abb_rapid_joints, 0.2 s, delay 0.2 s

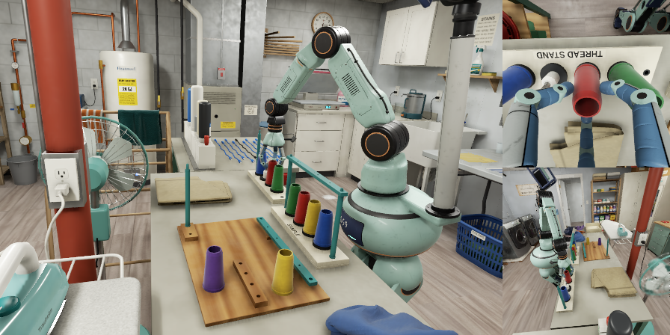R joints 59 26 112 11 39 -127, 219 -393 116, 0 0 -100, 50 86 0, 41, tips 0 -28 146, 26 15 146, -24 15 147. Torso joints 270. Base. Camera 683 919 525, -26 -92 -29, -97 25 5
MoveAbsJ [59.0,26.3,111.7,11.2,38.6,-127.5], vmax, fine, tool0;
g_MoveTo 41.3;
Set_thumb [0.0,-28.3,146.1];
Set_index [25.8,14.8,146.1];
Set_middle [-23.8,14.5,146.8];
Set_torso [269.9];
Set_base [0.0,0.0,0.0];

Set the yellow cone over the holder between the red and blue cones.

MoveAbsJ [59.0,23.3,111.1,10.4,42.0,-126.5], vmax, fine, tool0;
g_MoveTo 49.5;
Set_thumb [0.0,-32.6,146.1];
Set_index [28.2,16.0,146.1];
Set_middle [-29.0,16.6,146.8];
